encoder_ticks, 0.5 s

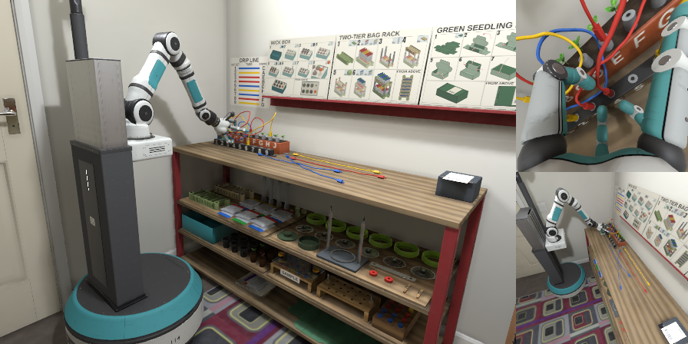R joints -13 29 120 -145 28 -20, 711 89 858, 83 -9 -55, -54 6 -84, 49, tips 0 -29 133, 112 -36 130, 17 36 135, -17 24 133, -114 -37 128. Torso joints 563. Base. Camera -622 -1312 1173, 71 65 -27, 68 -74 2
1900,2375,3409,397,2372,1816,49,0,-29,133,112,-36,130,17,36,135,-17,24,133,-114,-37,128,563,0,0,2048

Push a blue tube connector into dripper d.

1865,2223,3582,435,2399,1813,42,0,-29,133,114,-37,129,17,24,133,-17,24,133,-114,-37,128,563,0,0,2048
